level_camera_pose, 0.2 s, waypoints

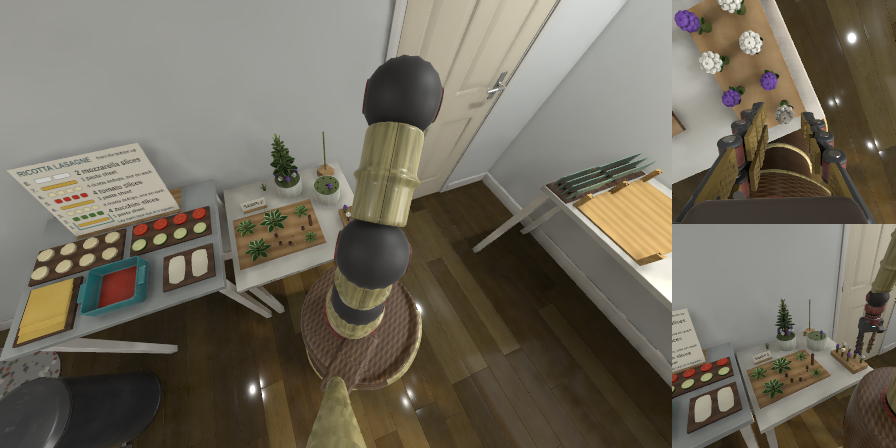R 133 838 506, -1 100 0, 100 1 -6, 37. Base. Camera 959, 0 86 51, 100 0 0
R533710376499600500600501494037 B500500500

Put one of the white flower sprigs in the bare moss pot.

R533710376500600500600500494037
